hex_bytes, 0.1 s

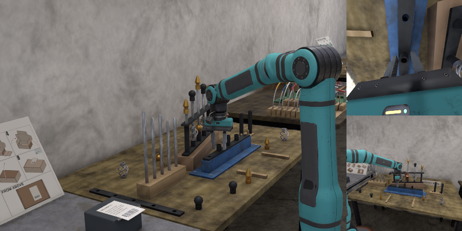R 174 565 1779, 0 100 0, -95 1 31, 35. Base. Camera 1410, -1 23 97, 100 3 0

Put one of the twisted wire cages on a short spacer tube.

7FF80074D800800800AF9800800800
